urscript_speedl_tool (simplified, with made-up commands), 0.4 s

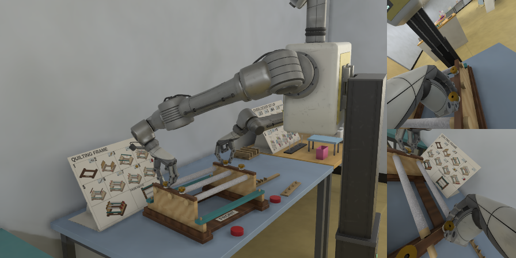R 139 556 1743, 1 100 -2, -97 1 22, 19, tips 15 32 134, 26 68 135, 6 66 135, -11 46 60. L -130 556 1474, 1 100 2, -92 0 39, 20, tips 16 -32 134, 26 -68 136, 7 -68 135, -11 -47 60. Base. Camera 739, -1 22 98, 100 3 0

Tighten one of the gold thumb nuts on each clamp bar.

right: speedl(in_tool([-0.001, 0.001, 0.000, 0.01, 0.00, 1.59]), a=5)
right: rq_move(245)
right: set_thumb([0.000, 0.000, 0.000])
right: set_index([0.000, 0.002, 0.001])
right: set_middle([0.000, 0.000, 0.000])
right: set_ring([0.000, 0.000, 0.000])
left: speedl(in_tool([0.000, -0.001, 0.001, 0.00, -0.01, 1.57]), a=5)
left: rq_move(244)
left: set_thumb([0.000, 0.000, 0.000])
left: set_index([0.000, 0.000, 0.000])
left: set_middle([0.000, 0.000, 0.000])
left: set_ring([0.000, 0.000, 0.000])
set_base([0.000, 0.000, -0.002])
